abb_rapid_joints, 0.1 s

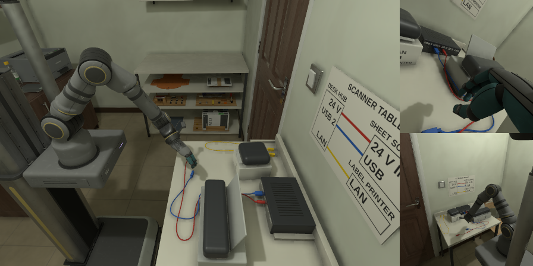R joints 3 36 24 121 80 -54 -19, 500 26 880, 30 -4 -95, 53 -82 20, 15, tips 13 25 105, 21 54 106, 6 53 105. Torso joints 578. Base. Camera 573 -597 1494, -5 81 -59, 100 4 -2
MoveAbsJ [3.0,35.8,23.9,121.2,79.5,-54.3,-18.8], vmax, fine, tool0;
g_MoveTo 15.2;
Set_thumb [13.1,25.4,104.6];
Set_index [20.5,53.6,105.5];
Set_middle [5.5,52.9,105.1];
Set_torso [578.3];
Set_base [0.0,0.0,0.0];

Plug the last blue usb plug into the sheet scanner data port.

MoveAbsJ [2.6,34.9,22.3,126.1,66.9,-52.0,-15.8], vmax, fine, tool0;
g_MoveTo 15.6;
Set_thumb [12.9,25.5,104.6];
Set_index [20.7,53.7,105.3];
Set_base [-0.3,0.1,0.0];
